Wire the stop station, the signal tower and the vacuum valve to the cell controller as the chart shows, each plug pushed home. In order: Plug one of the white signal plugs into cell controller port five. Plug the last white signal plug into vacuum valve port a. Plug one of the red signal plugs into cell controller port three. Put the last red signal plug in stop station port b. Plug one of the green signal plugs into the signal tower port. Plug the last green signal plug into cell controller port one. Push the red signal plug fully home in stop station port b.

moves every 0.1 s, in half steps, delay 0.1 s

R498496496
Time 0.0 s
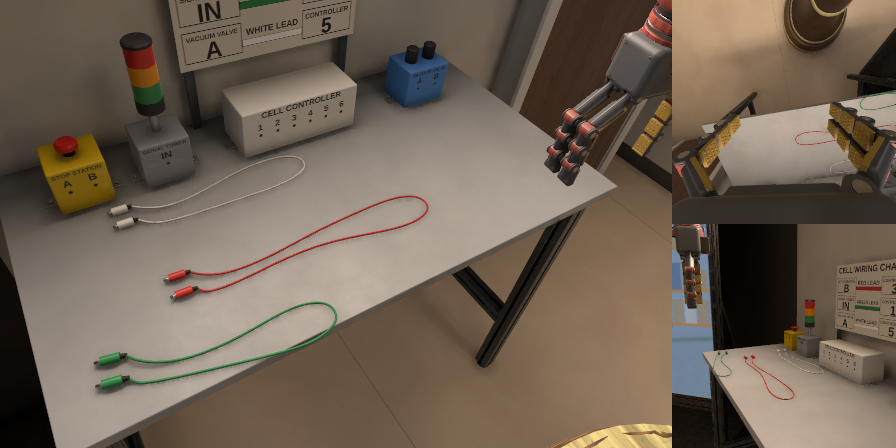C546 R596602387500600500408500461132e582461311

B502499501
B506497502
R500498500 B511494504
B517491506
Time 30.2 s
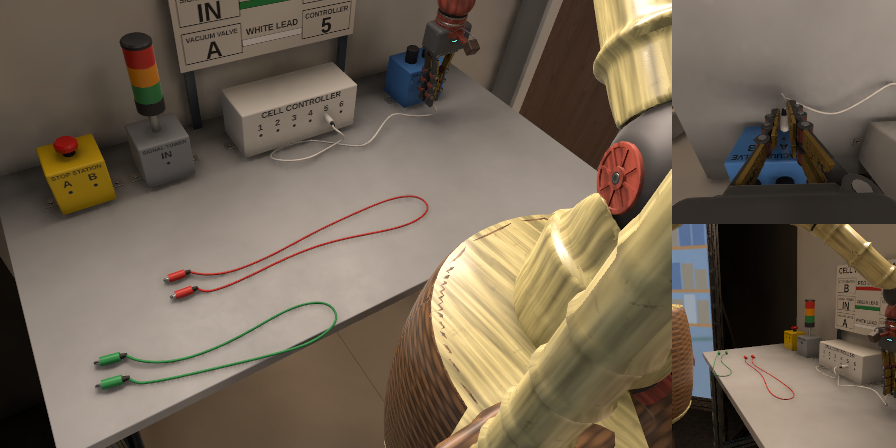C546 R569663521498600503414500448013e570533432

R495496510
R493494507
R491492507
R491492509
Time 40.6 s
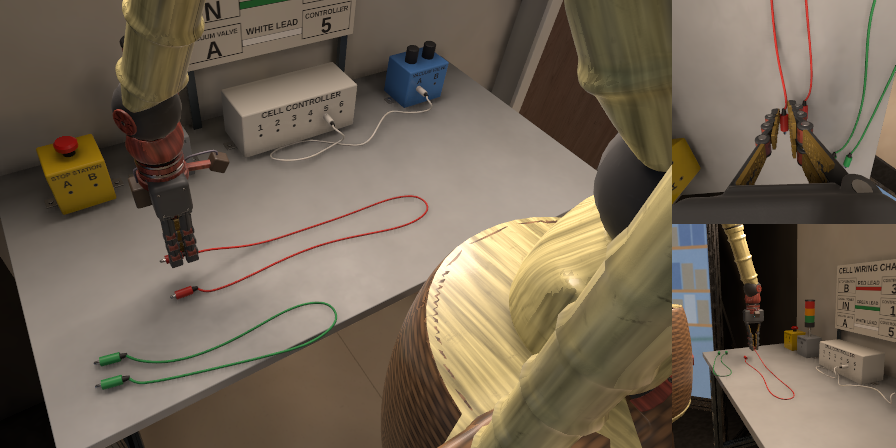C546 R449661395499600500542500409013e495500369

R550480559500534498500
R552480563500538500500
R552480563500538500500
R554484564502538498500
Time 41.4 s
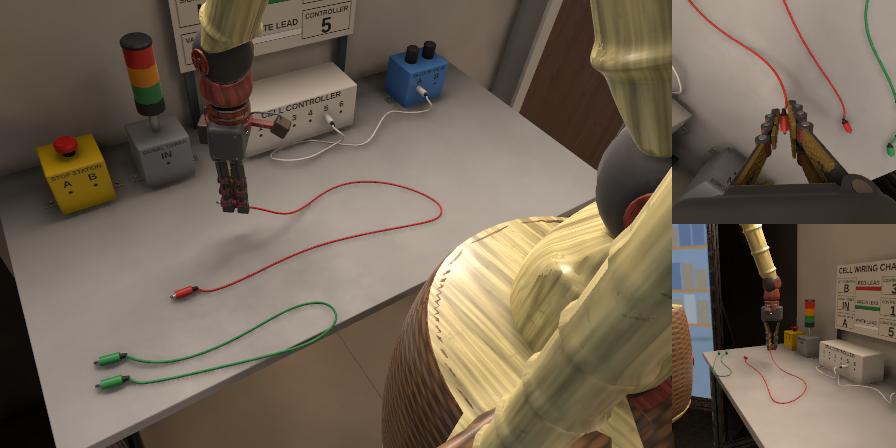C546 R471656422499600499488499401013e510497385

R554498566502538498500
R554498566500538500500
R554498566500538500500
R554498564502538498500
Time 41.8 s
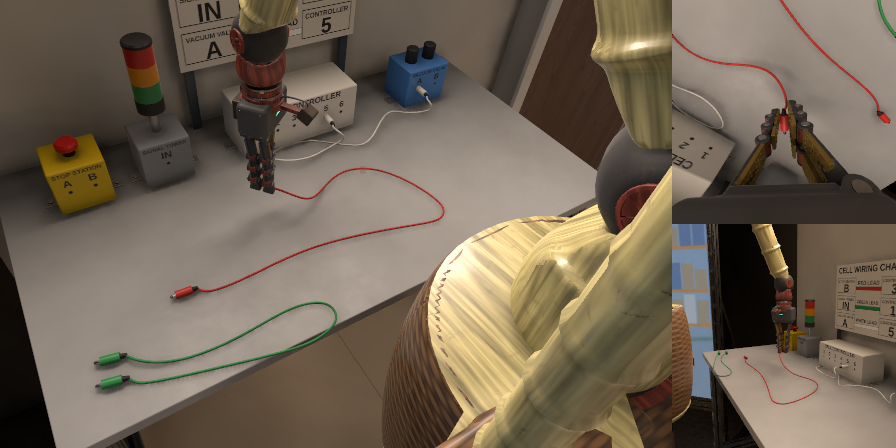C546 R482657436500600499461499408013e517498393

R554498564502538498500
R552498565502538500500
R552500565500538500500
R550500567500538500500
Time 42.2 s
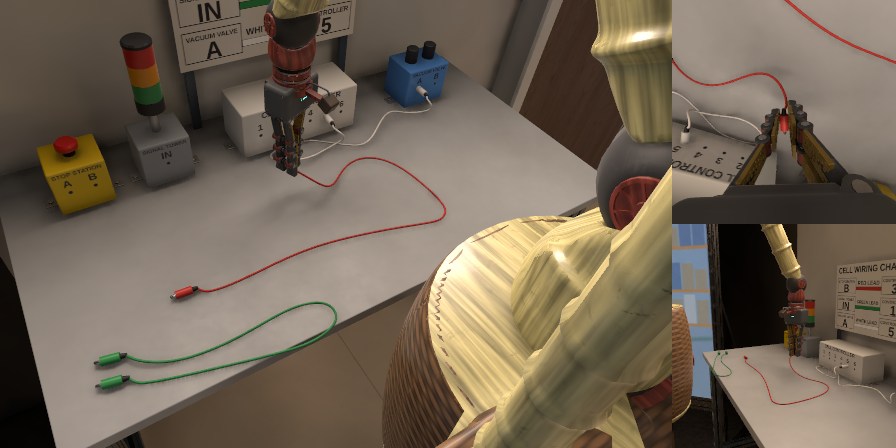C546 R493657450500600499437499422013e524500400

R545502571502538500500
R531508575502536498500
R514514578502536498500
R497516570502526500500
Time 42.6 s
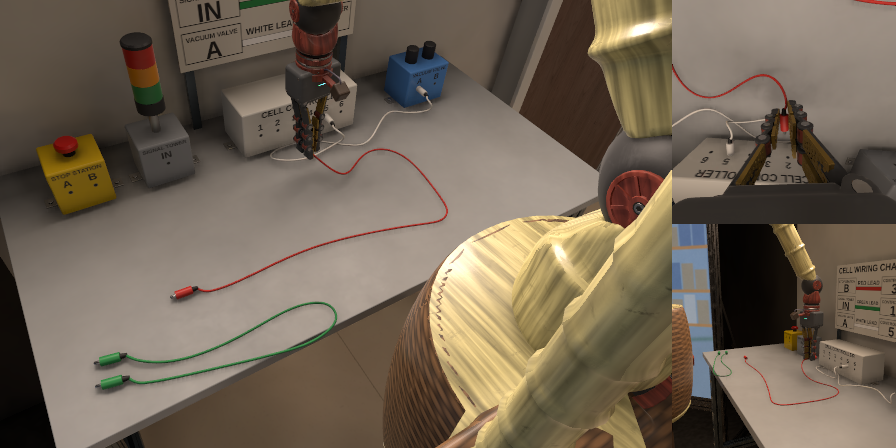C546 R499659466500600499418500442013e528507408

R486516557502516500500
R484510539
R488506523
R493500511
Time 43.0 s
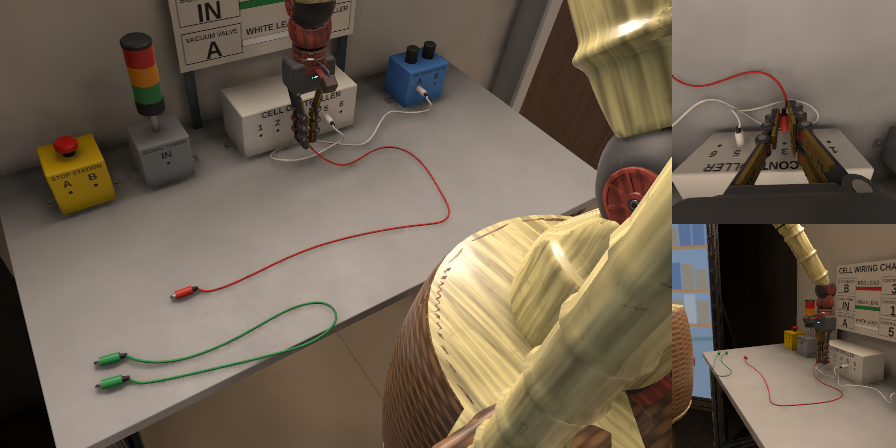C546 R496663476501600500414500448013e527514413

R498500504
hold
hold
hold
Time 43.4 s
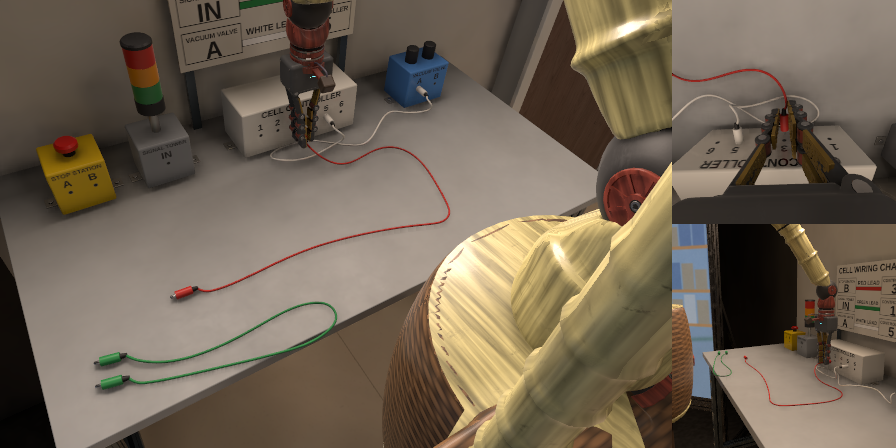C546 R496663476500600500414500448013e527515413

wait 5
R500496502
R499494508
R497494510
R495496512
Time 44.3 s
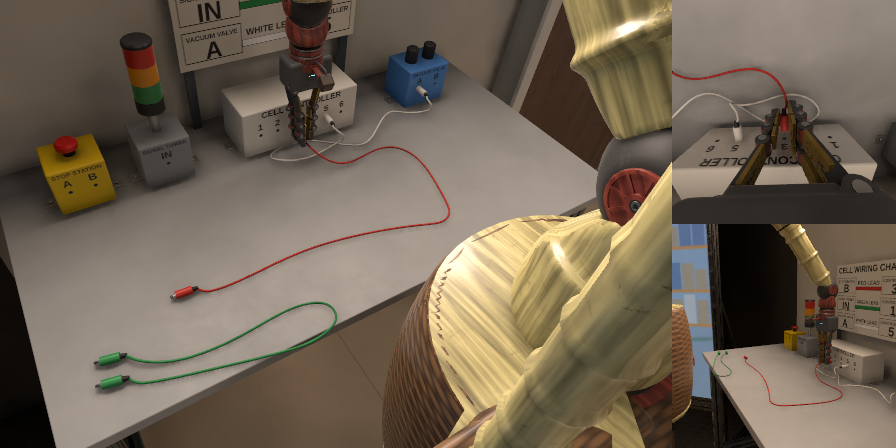C546 R495663478500600500414500448013e527515413

R495496512
R495494510
R495492510
R493490513
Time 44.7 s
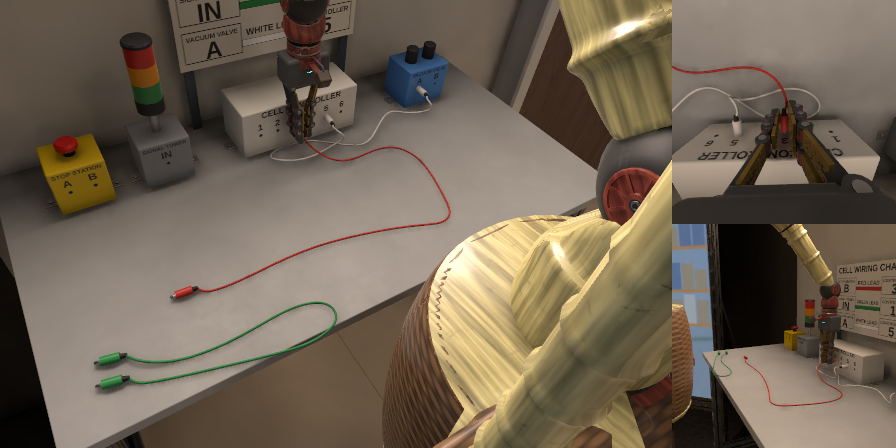C546 R494663480501600499414500448013e526517414

R490488517502500502500
R488484521
R488484519
hold
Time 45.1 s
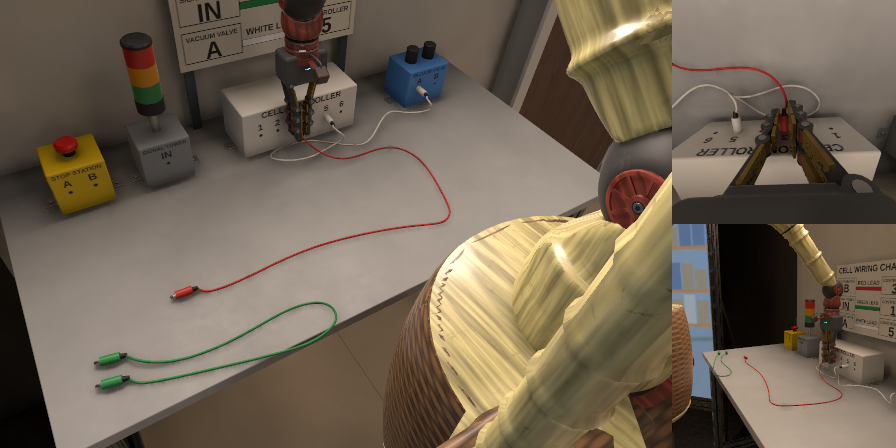C546 R493662481501600498414500448013e526519415

R497490506
R500496500
R502498496
R505498492
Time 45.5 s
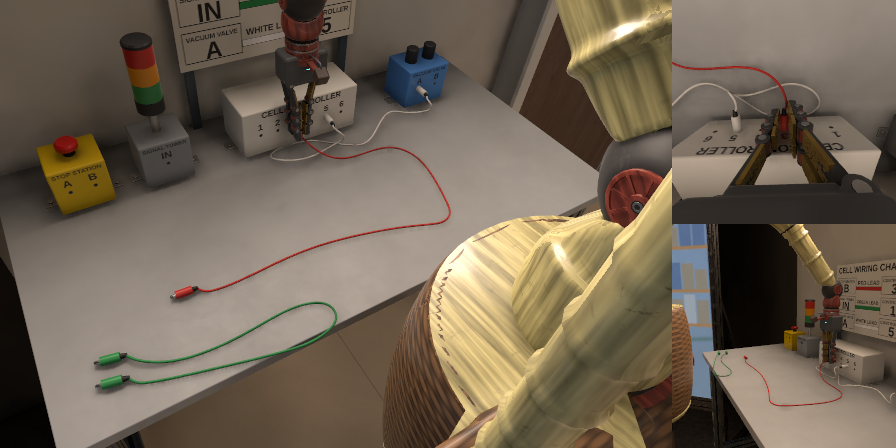C546 R493663481500600500414500448013e526518415

hold
hold
R505498492498500500515
hold
hold
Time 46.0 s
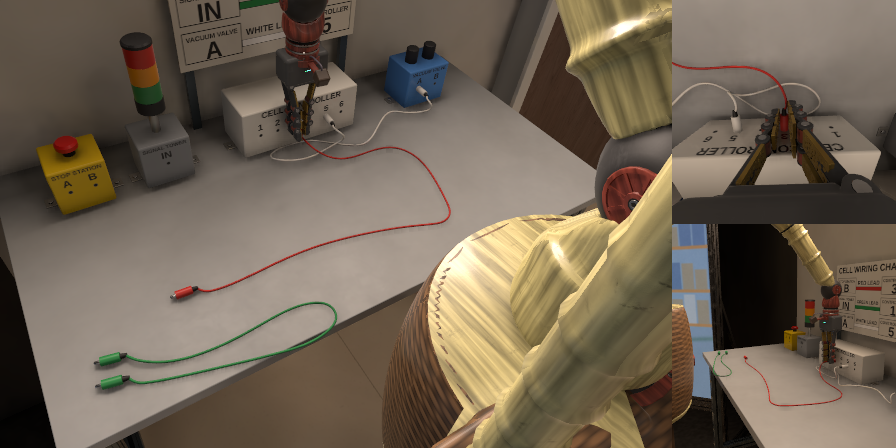C546 R493663481500600500414500448013e526517414

hold
hold
hold
R502494498
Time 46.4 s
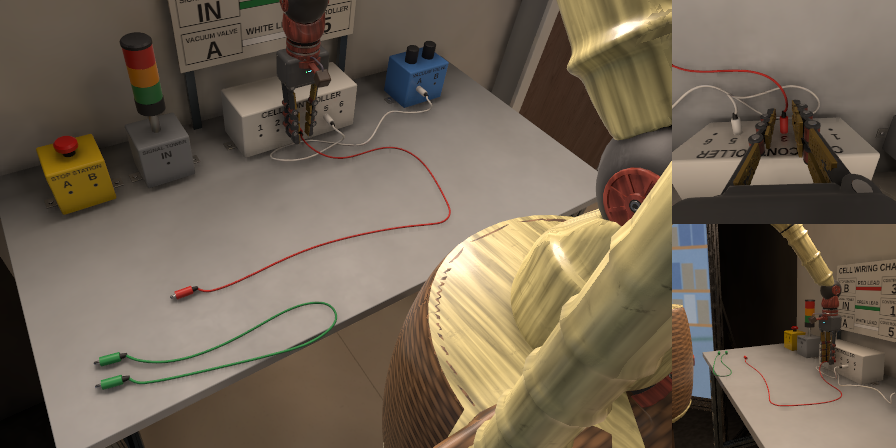C546 R494663480500600500414500448028e526517414

R507476491
R512458479500498500500
R519458454502490500500
R521474428500480500500
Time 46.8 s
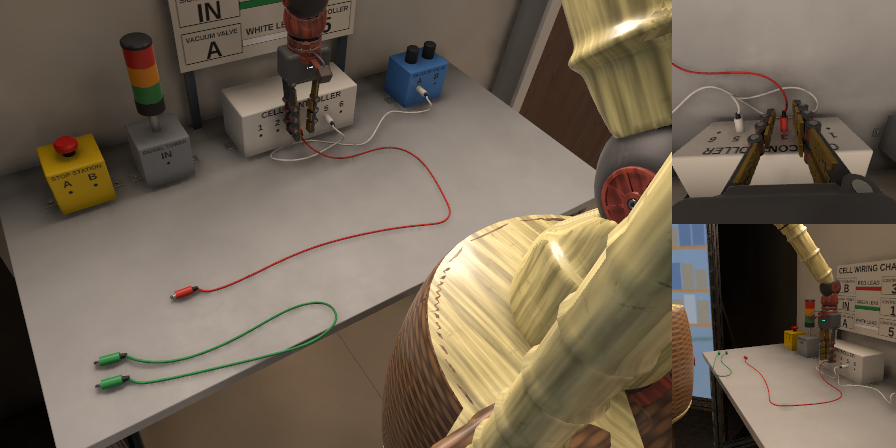C546 R495658478500600500415500447028e528510411

R504488418500472500500
R482494420498468500500
R468498420498464498500
R461498422498464498500
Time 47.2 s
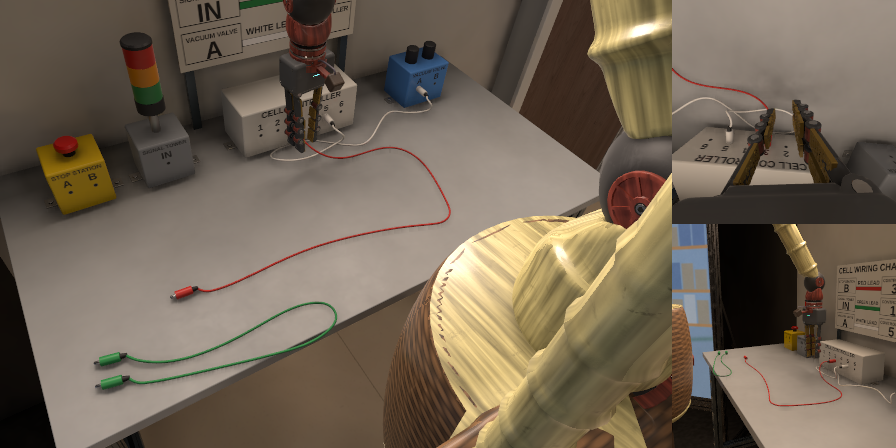C546 R494656461500600500428500431028e525502403

R461498422500464500500
R461496422500464502500
R463496422498464502500
R463496424498464500500
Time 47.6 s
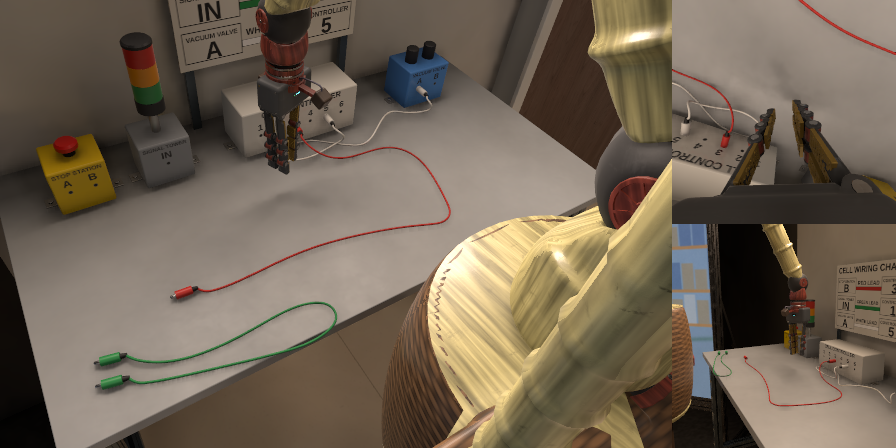C546 R485656445500600501449501414028e519499395

R461496424500464500500
R461496424500464500500
R463498422498464500500
R463496424498464502500
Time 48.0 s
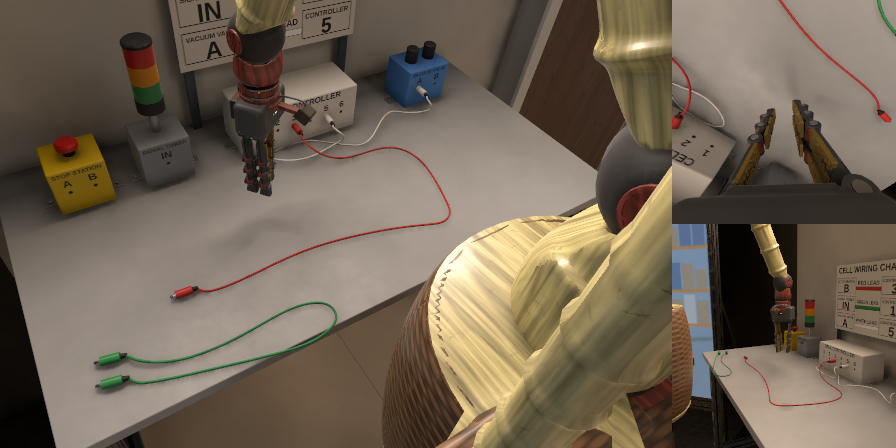C546 R476656429501600501473501404028e512496386

R463496424498464502500
R463496424498464502500
R461498424498464500500
R461498424500464500500
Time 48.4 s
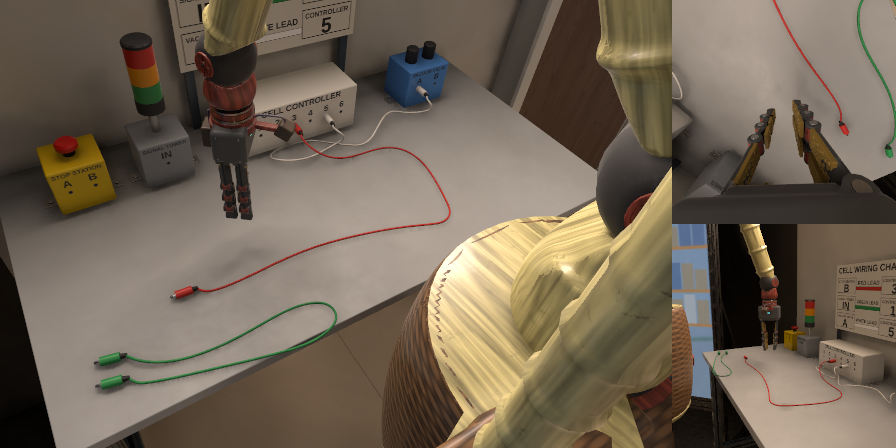C546 R468656413500600500500500400028e507495377

R463502422500464500500
R463504422498464502500
R463514426498464502500
R464522432498464502500
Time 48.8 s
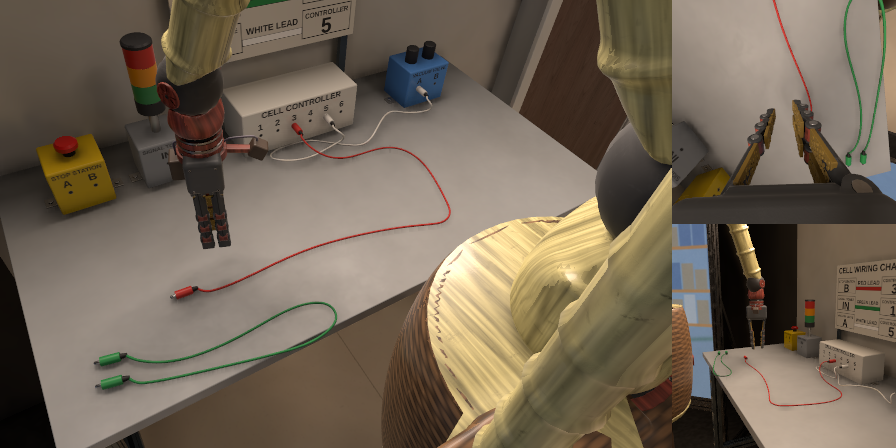C546 R459657396500600500526500403028e500495368

R472528441498468502500
R478526454500476502500
R487520471500486502500
R494514481500492500500
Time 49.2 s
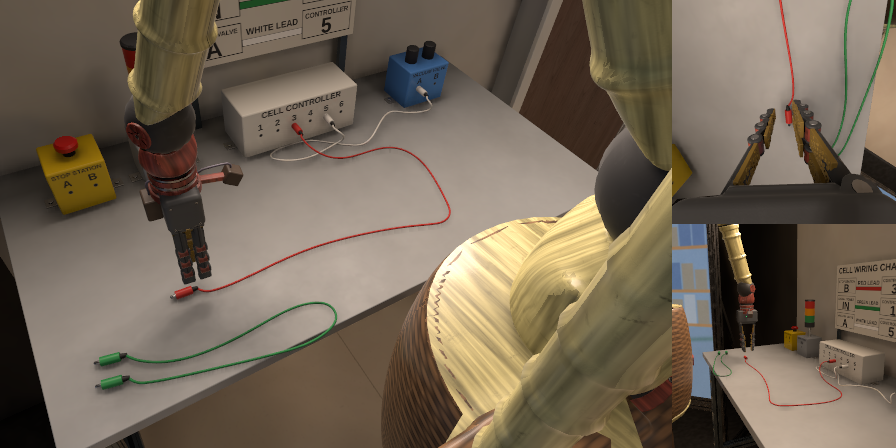C546 R453663385500600501546500411028e494500363

R499506490
hold
R502498498
hold
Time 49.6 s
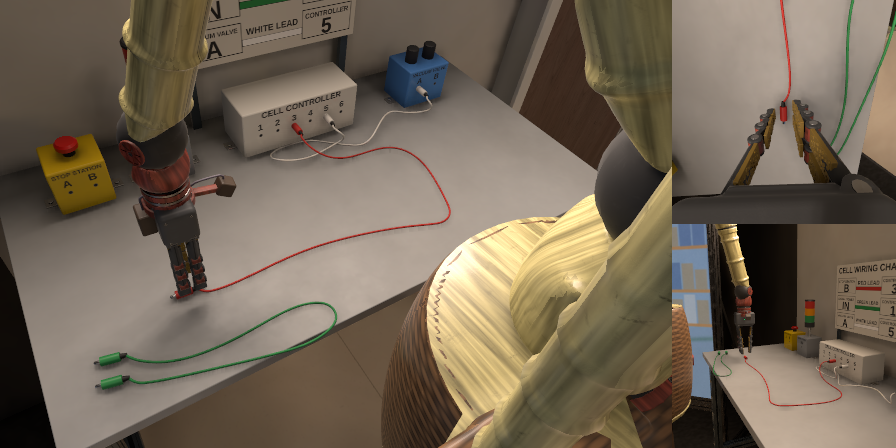C546 R452665383501600500548500412028e493501363

hold
hold
R502510498
R500524500
R502532500
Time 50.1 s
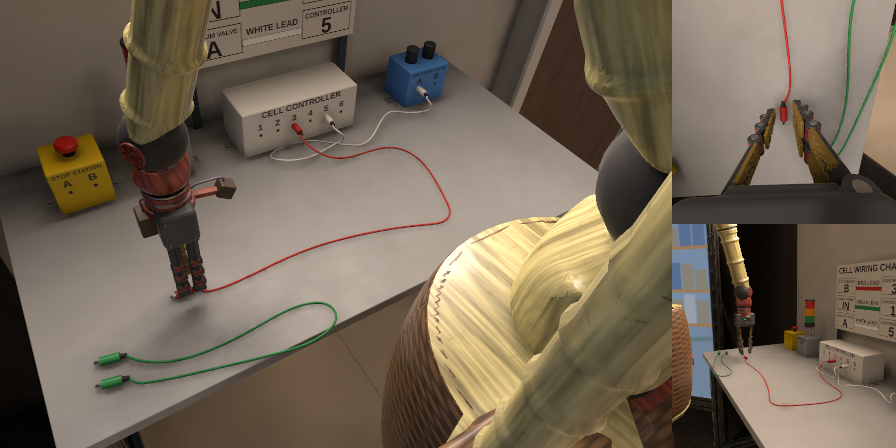C546 R452668383501600500548500412028e492504363

R500528500500502502500
R504520498
R502510500
R502502500
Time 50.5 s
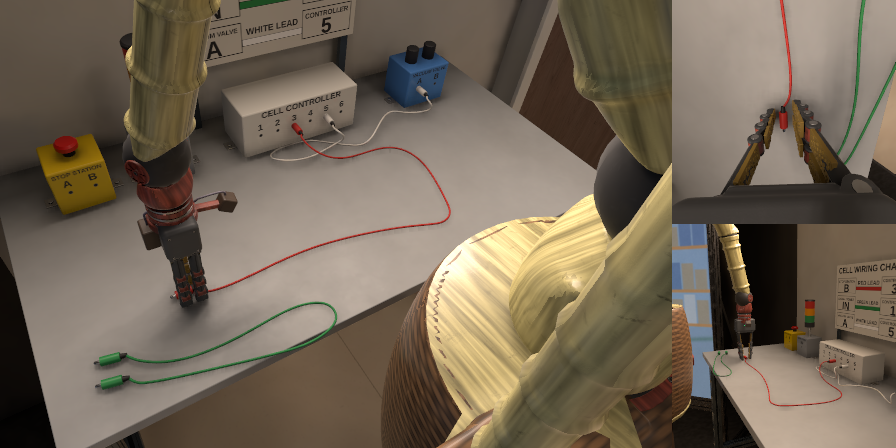C546 R451673383500600500547500412028e490508364

hold
hold
R502496498500500500472
hold
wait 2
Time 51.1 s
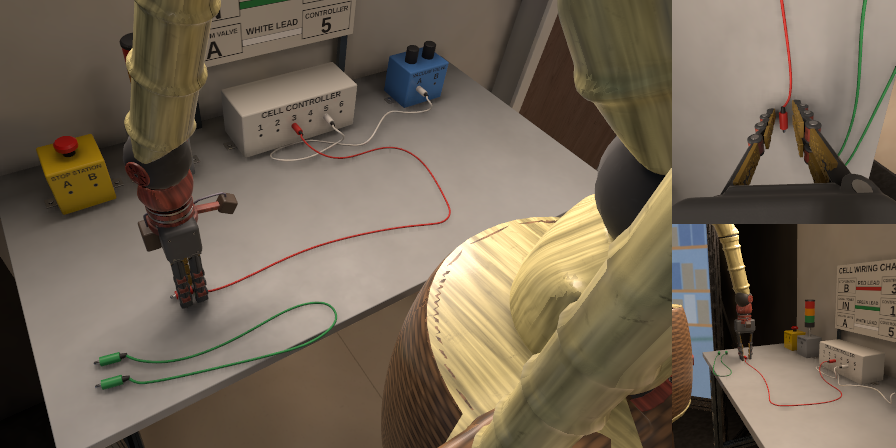C546 R452673383500600500547500412028e490508364

hold
hold
hold
hold
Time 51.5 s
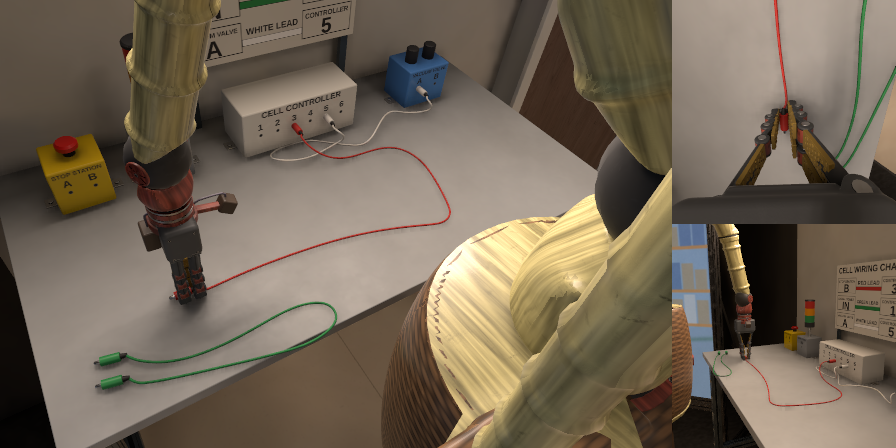C546 R452673383500600500547500412013e490508364

hold
hold
R502492500
R502482500
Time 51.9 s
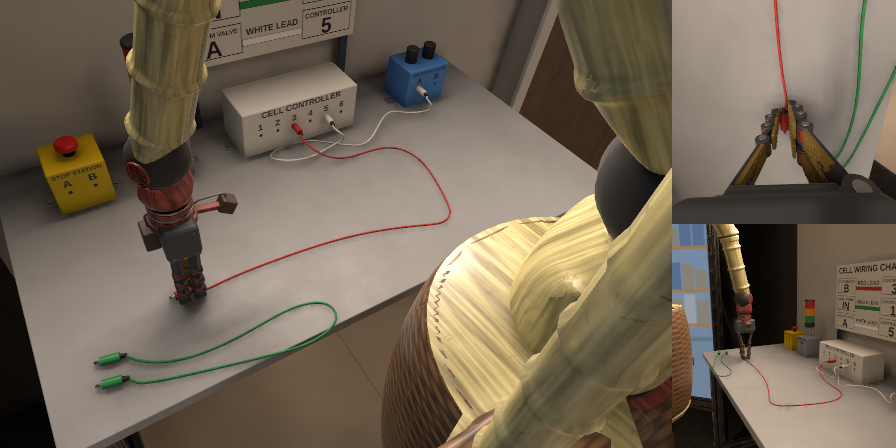C546 R452673383500600500547500412013e490508364

R504470500
R504458498
R502454498
R502460500
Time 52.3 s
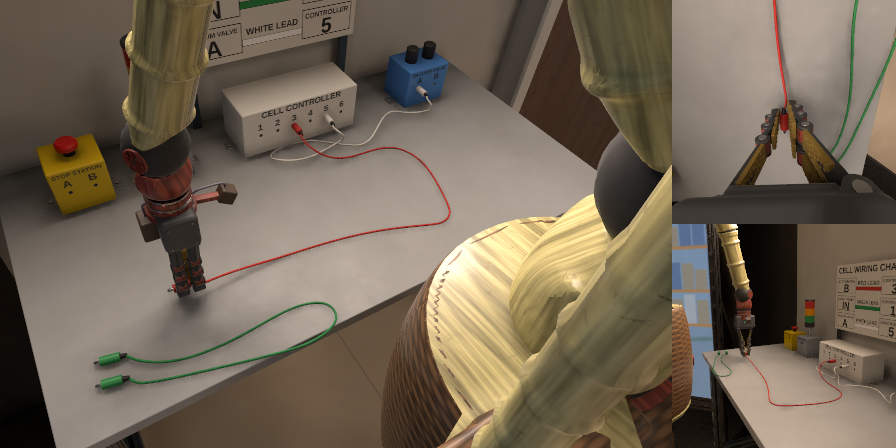C546 R452666383500600500547500412013e493502363

R502472500
R504482500
R502490500
R502494498
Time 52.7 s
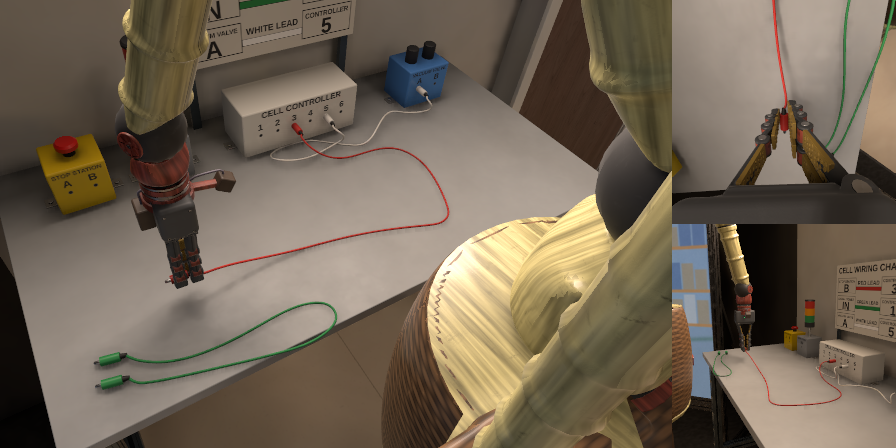C546 R452662384500600500547500412013e494499362

hold
hold
hold
R495492506500508500500
R485488513500518500500
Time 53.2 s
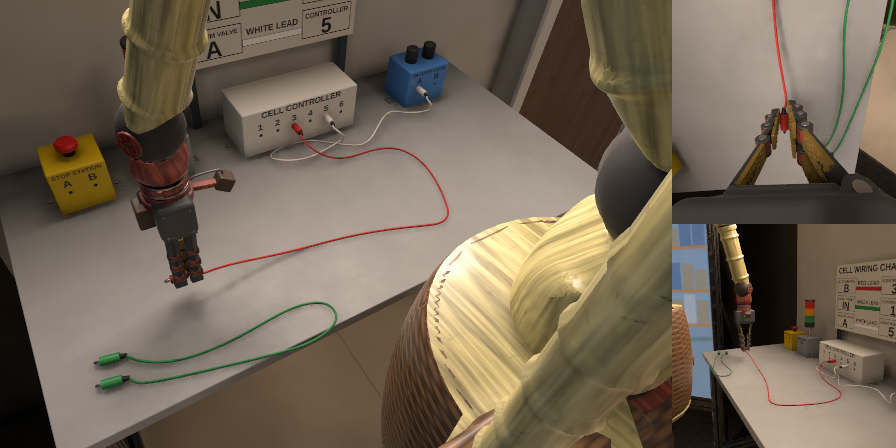C546 R452662383500600500546500411013e494499362

R474484518500528500500
R470482521500534500500
R465480525500538502500
R465482525500538502500
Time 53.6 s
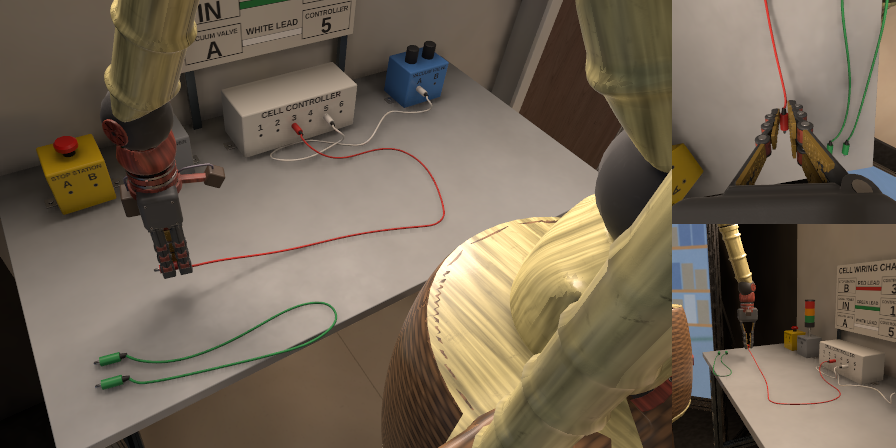C546 R445659388500600500527500404013e493500364

R465484527500538500500
R463486527500538500500
R463490525500538500500
R463490527502538502500
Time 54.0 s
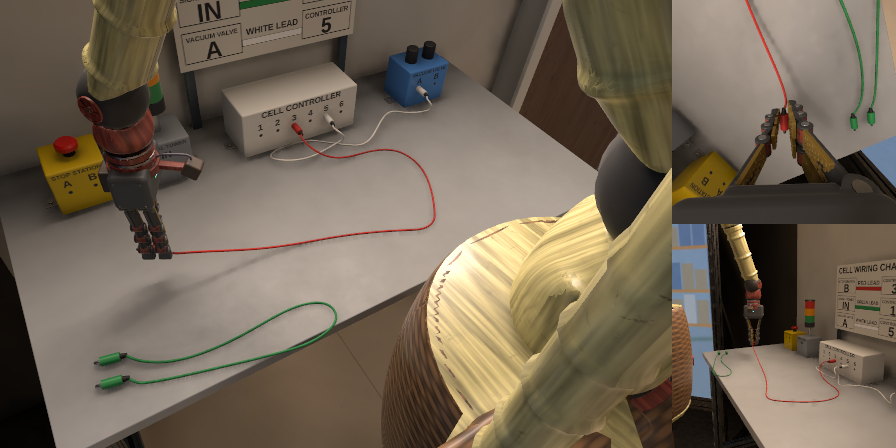C546 R437657393501600499499499400013e491502366

R463494527502538502500
R463494525502538502500
R463496525500538500500
R465498527500536500500
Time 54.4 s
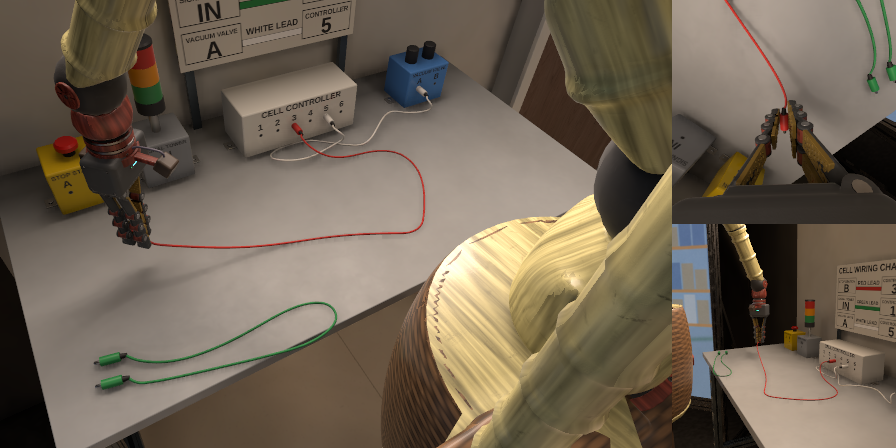C546 R429656399500600500471500404013e488506368

R465500527500536502500
R465500527502538502500
R465500529502538502500
R467500531500538502500
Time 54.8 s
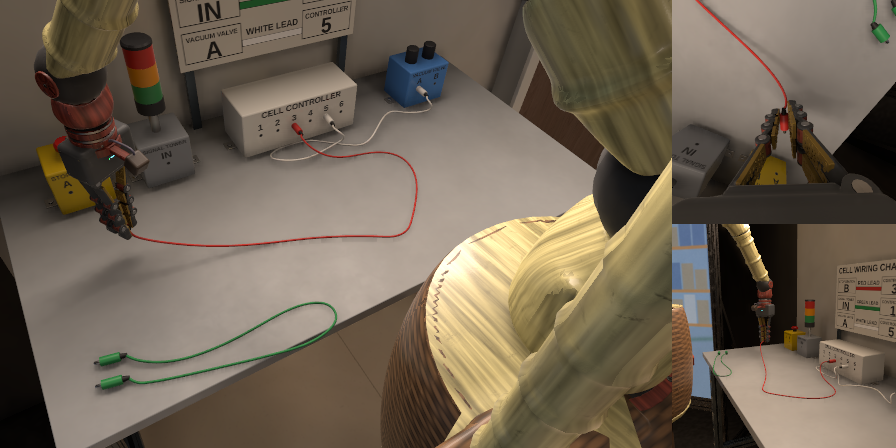C546 R421657405500600500446500416013e485512370

R469504531500538500500
R471504531500538500500
R473506531500538502500
R473506533502536502500
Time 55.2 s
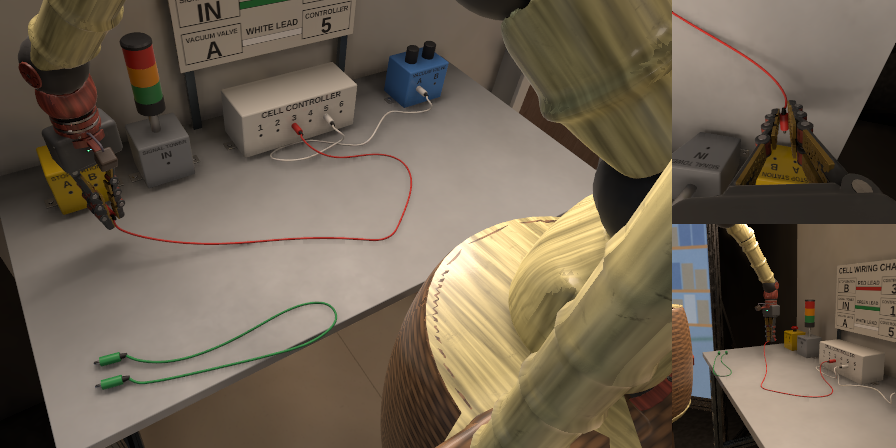C546 R414659412501600500425500434013e482520374

R472510537502526502500
R474510538502516502500
R481510532
R488504523
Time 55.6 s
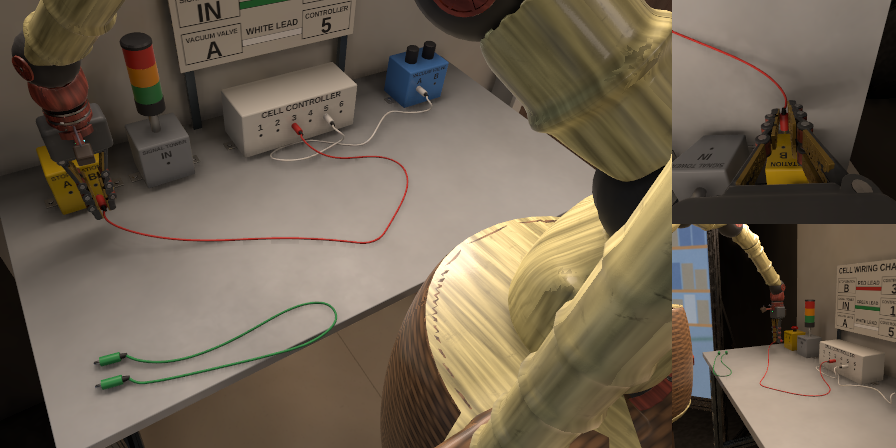C546 R408662420500600500414500448013e480528378

R497500512
R500498504500500500500
hold
hold
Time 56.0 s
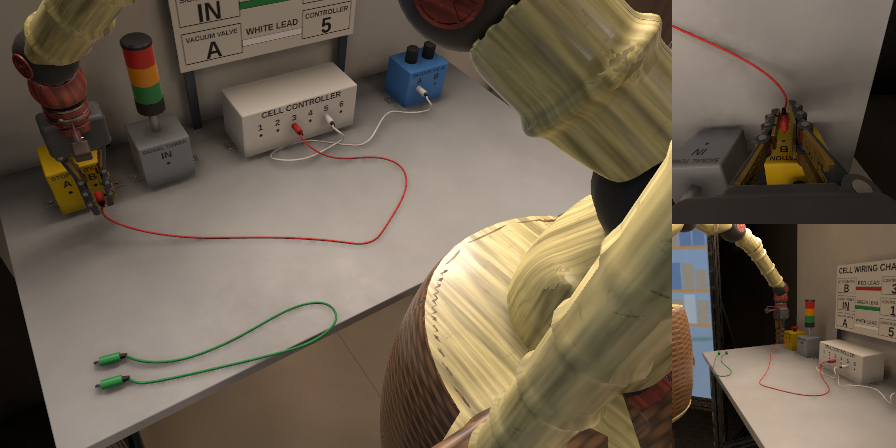C546 R406663422500600500414500448013e480531378

R502496500
hold
hold
hold
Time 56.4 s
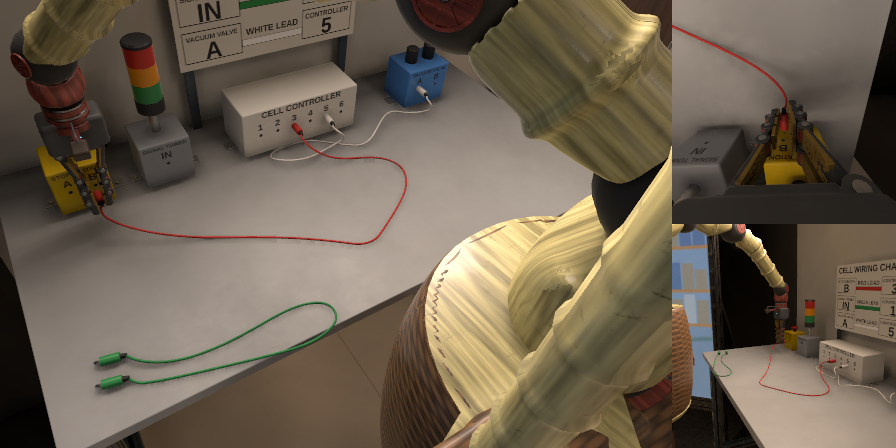C546 R406663423500600500414500448013e480531379

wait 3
R504496498
hold
hold
R504494498
hold
R504494502
R501492510
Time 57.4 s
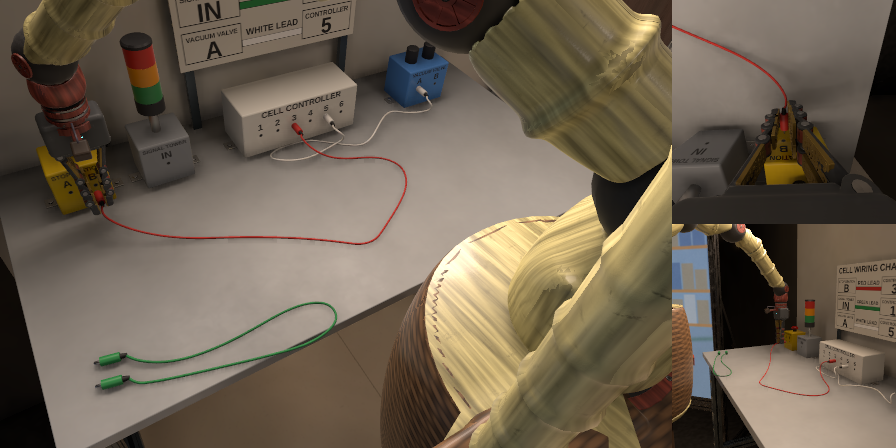C546 R406663422500600500414500448013e480531379

R499492514
R499494512
R499496510
R495492512
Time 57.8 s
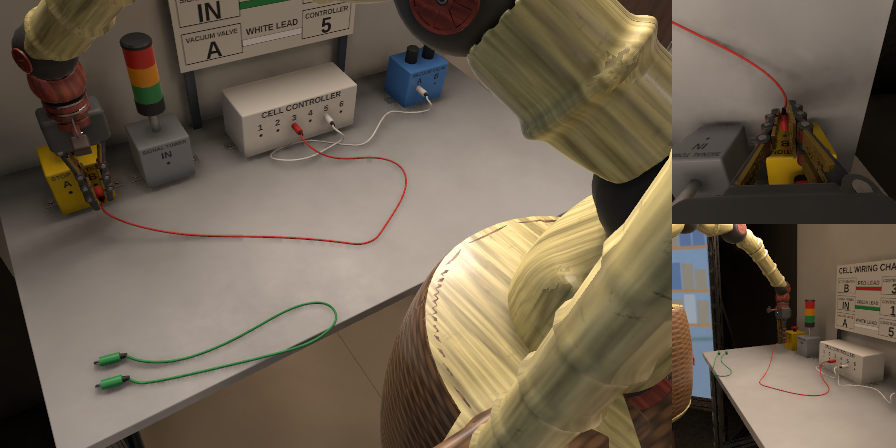C546 R406663425500600500414500448013e480532380

R495492512
R495492512
R492488517
R492484519
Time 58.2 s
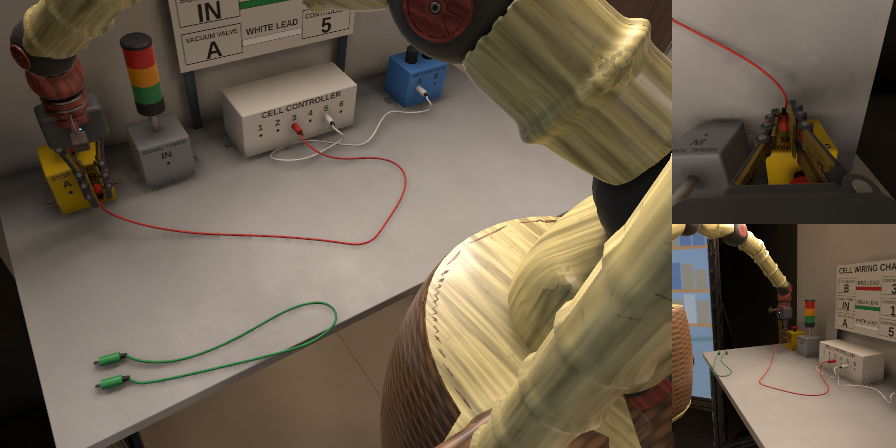C546 R404662427501600499414500448013e479535381

R492482519
hold
R495486514
R499492506
